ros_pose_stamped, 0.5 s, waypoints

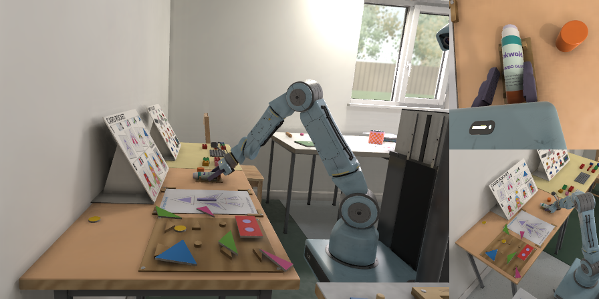R 545 -287 16, 79 3 -61, 3 -100 0, 43. Base. Camera 571 870 349, -7 -98 -19, -100 6 6
pose: {position: {x: 0.5449, y: -0.2871, z: 0.0164}, orientation: {x: -0.898, y: -0.015, z: -0.440, w: 0.007}}
gripper: {position: 0.0434}
base: {forward: 0.0000, left: 0.0000, turn_left: 0.000}

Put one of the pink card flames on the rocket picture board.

pose: {position: {x: 0.5446, y: -0.2883, z: 0.0259}, orientation: {x: -0.898, y: -0.016, z: -0.440, w: 0.007}}
gripper: {position: 0.0447}
base: {forward: 0.0001, left: 0.0000, turn_left: 0.000}
